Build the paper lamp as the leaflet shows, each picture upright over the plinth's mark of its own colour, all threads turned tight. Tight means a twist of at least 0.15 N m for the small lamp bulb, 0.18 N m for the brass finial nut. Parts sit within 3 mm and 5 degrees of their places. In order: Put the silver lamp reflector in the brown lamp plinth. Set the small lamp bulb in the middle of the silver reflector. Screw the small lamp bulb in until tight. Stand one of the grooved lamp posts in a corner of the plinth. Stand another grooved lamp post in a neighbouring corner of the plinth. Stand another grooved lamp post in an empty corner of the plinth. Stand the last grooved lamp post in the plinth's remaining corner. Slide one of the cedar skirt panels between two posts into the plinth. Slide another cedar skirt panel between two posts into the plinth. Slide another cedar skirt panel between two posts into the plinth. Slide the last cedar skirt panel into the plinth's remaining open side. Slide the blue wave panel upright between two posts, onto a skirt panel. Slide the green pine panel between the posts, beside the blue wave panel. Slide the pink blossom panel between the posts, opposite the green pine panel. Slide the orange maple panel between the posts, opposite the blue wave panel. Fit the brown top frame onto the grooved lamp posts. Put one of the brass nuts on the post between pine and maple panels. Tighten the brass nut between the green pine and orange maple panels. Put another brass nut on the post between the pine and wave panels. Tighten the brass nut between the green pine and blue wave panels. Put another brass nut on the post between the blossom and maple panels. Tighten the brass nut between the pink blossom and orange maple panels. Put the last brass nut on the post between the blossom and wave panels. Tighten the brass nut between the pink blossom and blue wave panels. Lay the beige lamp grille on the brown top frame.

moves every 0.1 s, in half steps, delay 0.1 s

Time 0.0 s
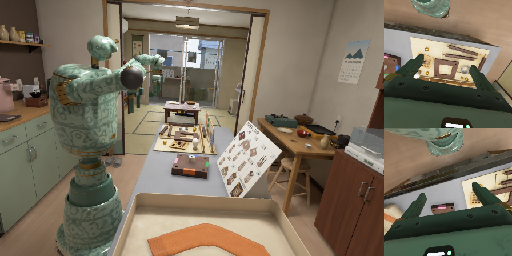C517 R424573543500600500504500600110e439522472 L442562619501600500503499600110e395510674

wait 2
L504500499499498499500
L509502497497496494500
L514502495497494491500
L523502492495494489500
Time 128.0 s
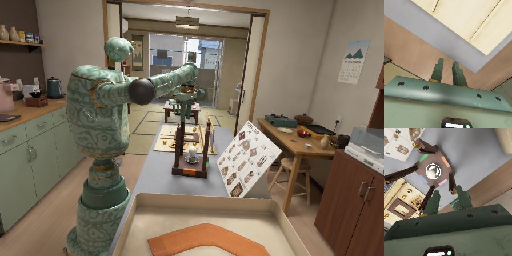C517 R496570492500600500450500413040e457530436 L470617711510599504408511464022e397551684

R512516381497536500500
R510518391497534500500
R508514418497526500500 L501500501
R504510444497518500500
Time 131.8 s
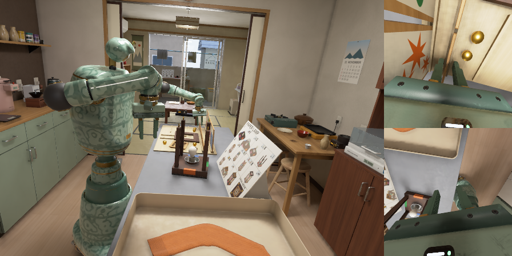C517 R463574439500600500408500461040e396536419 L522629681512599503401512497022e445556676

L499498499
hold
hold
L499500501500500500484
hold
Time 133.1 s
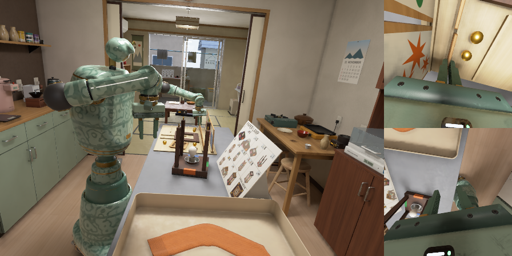C517 R463574439500600500408500461040e396536419 L522629681511599502401511497005e445556676

L499482499
L499470499
L497458497
L495438489
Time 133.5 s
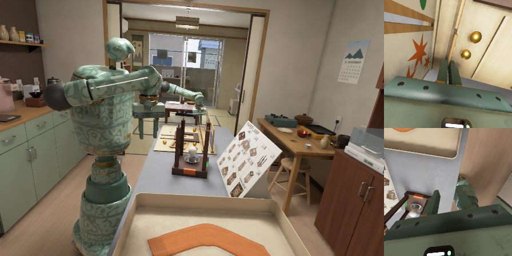C517 R463574439500600500408500461040e396536419 L522626681512599503401512497005e444555677

L491424479
L487422449501502501500
L482430420500502503500
L479440396498502504500
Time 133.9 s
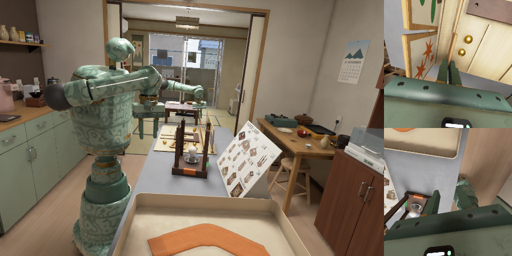C517 R463574439500600500408500461040e396536419 L520612676513599503401513497005e441549680

L478446383498504504500
L478450381
L476452379500504506500
L475452378
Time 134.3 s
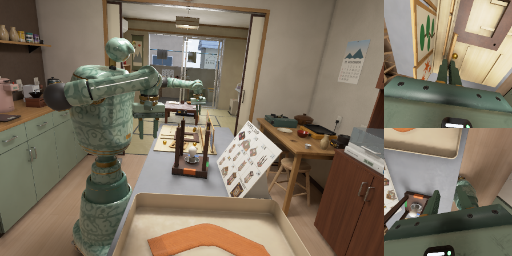C517 R463574439500600500408500461040e396536419 L516600653512599503401512499005e443546679

L475452378498504504500
L476452379
L476452379498502504500
L478452381498502504500
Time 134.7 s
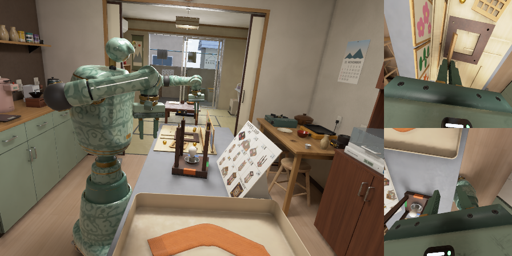C517 R463574439500600500408500461040e396536419 L512590628509600502400509501005e451542673

L476452379500504503500
L476452382500504503500
L478452383500504503500
L476452382498504504500
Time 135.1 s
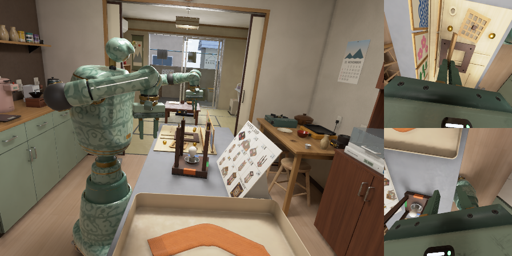C517 R463574439500600500408500461040e396536419 L507580603507600502400507503005e461536660

L478452383
L476452382500502503500
L476452382500502503500
L478452381499504501500
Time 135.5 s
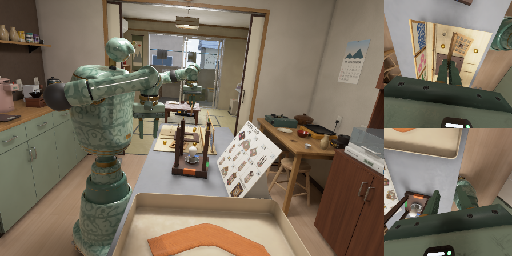C517 R463574439500600500408500461040e396536419 L503570578505600502400505505005e469529641

L478452381497504503500
L478460381
L476470379499502501500
L478484378499504501500
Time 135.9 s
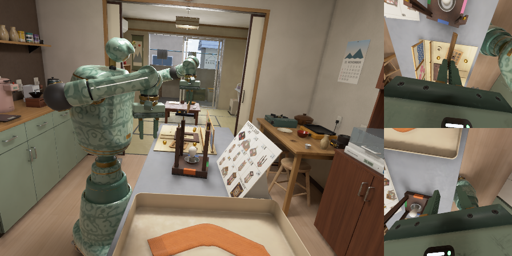C517 R463574439500600500408500461040e396536419 L498561553503600501400503507005e472522618

L478494375499504501500e482500376
L478506378499504501500
L479514391497502500500
L485516415497502500500
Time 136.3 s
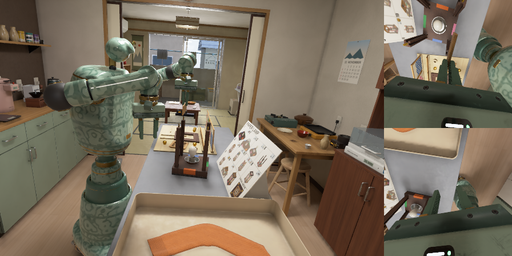C517 R463574439500600500408500461040e396536419 L493559527501600502400501509005e468520593

L493514446
L498508474
hold
hold
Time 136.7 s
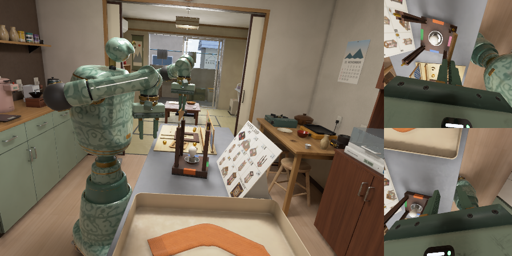C517 R463574439500600500408500461040e396536419 L491562514501600501400500510005e463522579

hold
hold
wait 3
L499500501
hold
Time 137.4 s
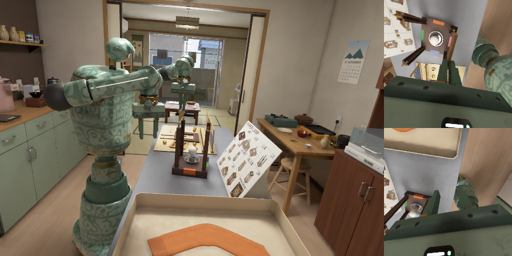C517 R463574439500600500408500461040e396536419 L491562514501600500400501510005e463522579

hold
L499498501
L499500501
L500504503
L500508503501500499500
L498510504
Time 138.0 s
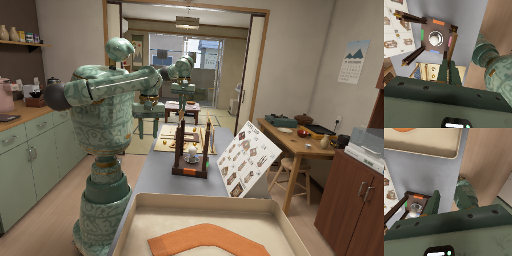C517 R463574439500600500408500461040e396536419 L491563514501600501400501510005e463522580

L498510504
L500510503
L500510500
L500512500
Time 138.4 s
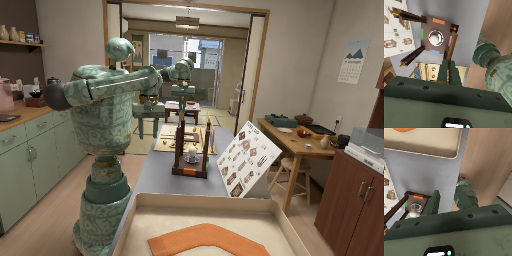C517 R463574439500600500408500461040e396536419 L491565515501600501400501510005e464524580

L497512500
L499510501
L499510501
L499510501
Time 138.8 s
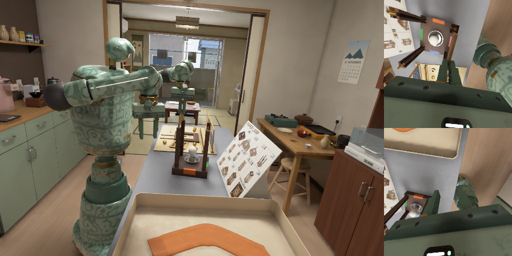C517 R463574439500600500408500461040e396536419 L491567515502600501400501510005e465525581

L499512501
L500510500
L500510500
L500508500
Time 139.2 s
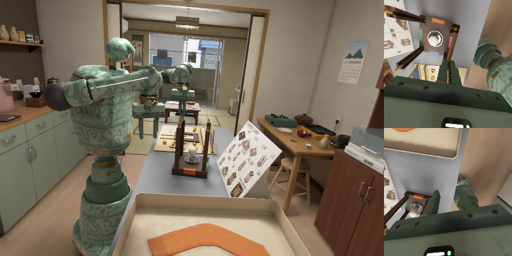C517 R463574439500600500408500461040e396536419 L491570515501600501400501510005e465527581

L499506501
hold
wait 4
L497500500
hold
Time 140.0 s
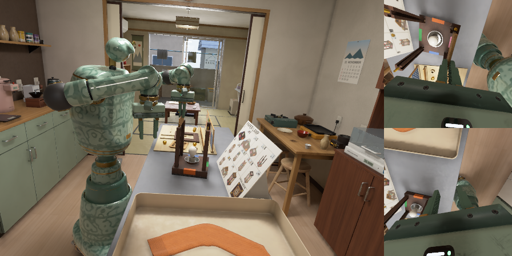C517 R463574439500600500408500461040e396536419 L491571515501600501400501510005e466528582

hold
hold
L499510501
L499524501
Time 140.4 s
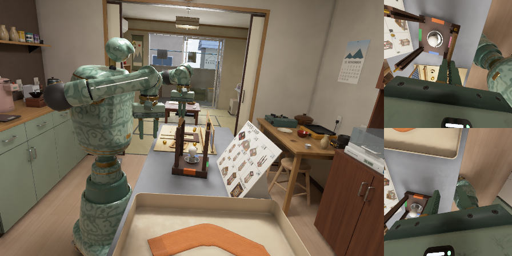C517 R463574439500600500408500461040e396536419 L491571515502600501400501510005e466528582

L500544500
L501562499500500497500
L500574500e513556505
L499578501500498500500
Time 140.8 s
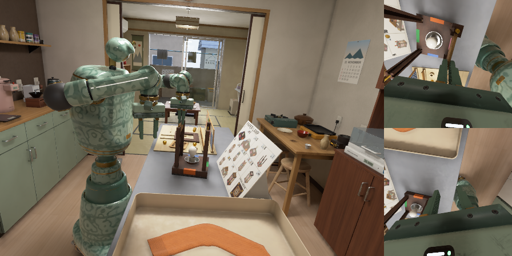C517 R463574439500600500408500461040e396536419 L491582515502600501401502510005e467533582

L500580503500498503500
L500576500500500506500
L500574500501500510500
L499572499501500510500
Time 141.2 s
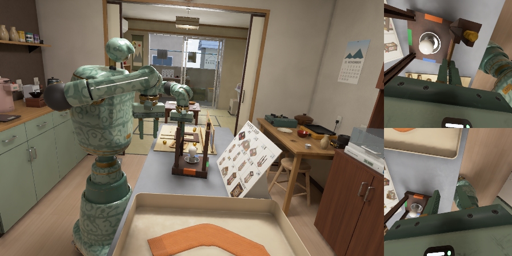C517 R463574439500600500408500461040e396536419 L491599515499600502400499510005e469544583

L499570499500500508500
L499566501
L499560501
L499552501
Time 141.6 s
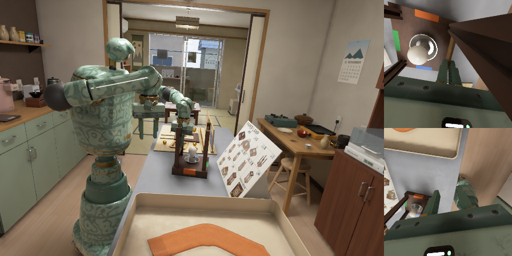C517 R463574439500600500408500461040e396536419 L491613515494600502401494510005e467553581

L499540499
L500530500
L499518501
L499508501
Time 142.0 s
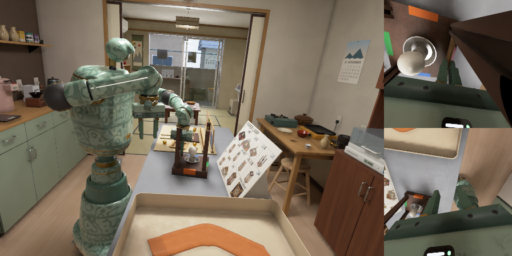C517 R463574439500600500408500461040e396536419 L491621515494600502401494510005e466558580

L499502501
hold
hold
L500502500501498501515
hold
